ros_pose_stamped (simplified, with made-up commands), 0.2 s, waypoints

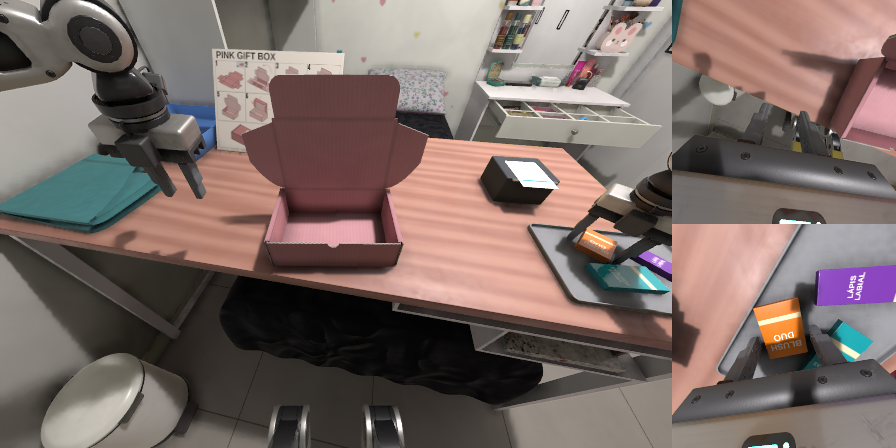R 414 -544 20, 5 -7 -100, -78 -63 0, 68. L 431 260 152, 9 8 -99, 0 -100 -8, 40. Base. Head 0 46. Camera 121 0 385, 70 0 -72, 0 -100 0
right_pose: {position: {x: 0.4143, y: -0.5444, z: 0.0197}, orientation: {x: 0.902, y: -0.430, z: 0.039, w: 0.020}}
right_gripper: {position: 0.0678}
left_pose: {position: {x: 0.4307, y: 0.2597, z: 0.1522}, orientation: {x: -0.998, y: 0.003, z: -0.043, w: 0.042}}
left_gripper: {position: 0.0398}
base: {forward: 0.0000, left: 0.0000, turn_left: 0.000}
head: {pan: -0.001, tilt: 0.800}

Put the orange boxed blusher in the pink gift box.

right_pose: {position: {x: 0.4144, y: -0.5443, z: 0.0196}, orientation: {x: 0.902, y: -0.430, z: 0.039, w: 0.020}}
right_gripper: {position: 0.0638}
left_pose: {position: {x: 0.4305, y: 0.2599, z: 0.1521}, orientation: {x: -0.998, y: 0.003, z: -0.042, w: 0.042}}
base: {forward: 0.0001, left: 0.0000, turn_left: 0.000}
